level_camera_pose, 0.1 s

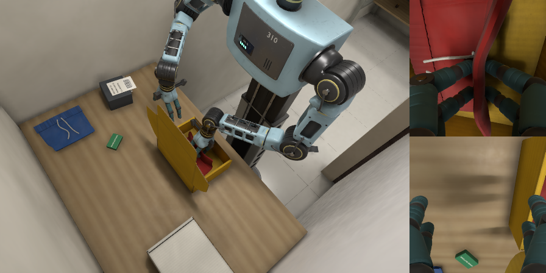R -39 1004 719, 0 100 0, 61 0 -79, 112, tips 19 -66 131, 19 66 131, -19 66 131, -19 -66 131. L 104 1089 559, -16 98 -12, 78 20 60, 9, tips 19 15 128, 19 -10 128, -19 -10 127, -19 15 128. Base. Camera 1129, 11 86 50, 99 -12 0
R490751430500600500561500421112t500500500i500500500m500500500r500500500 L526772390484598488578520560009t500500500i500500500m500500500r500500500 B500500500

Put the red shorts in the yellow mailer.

Rm500499500 L526772390489599492579513560010t500502500i500498500m500498500r500502500
